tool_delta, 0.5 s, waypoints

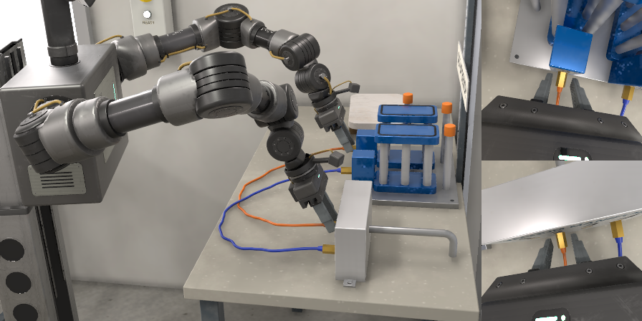R 153 711 1295, 44 89 -10, -22 0 -97, 36. L 251 709 1715, 45 89 -11, -23 0 -97, 36. Base. Camera 771, -2 40 92, 100 6 0

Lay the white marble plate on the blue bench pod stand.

R498500477499500501500 L481468449497522462531 B500500500
